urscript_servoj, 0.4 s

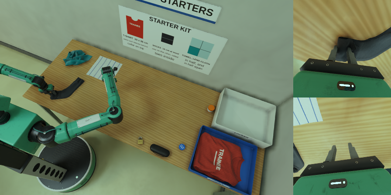R joints 89 49 -93 88 90 -85 40, 652 -324 968, 1 1 -100, -3 -100 -1, 40. L joints 86 48 -114 124 68 -61 111, 447 170 836, 7 -13 -99, 49 -86 15, 32. Torso joints 648. Base. Camera -30 -878 2303, 46 15 -88, 37 -93 3
servoj([1.5610, 0.8629, -1.6312, 1.5377, 1.5676, -1.4838, 0.7014]) # right
rq_move(162) # right
servoj([1.5016, 0.8352, -1.9946, 2.1663, 1.1906, -1.0663, 1.9411]) # left
rq_move(181) # left
set_torso([0.648])
set_base([0.000, 0.000, 0.0000])

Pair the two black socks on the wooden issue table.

servoj([1.4730, 0.8607, -1.9803, 2.1724, 1.1394, -0.9956, 1.9426]) # left
rq_move(227) # left
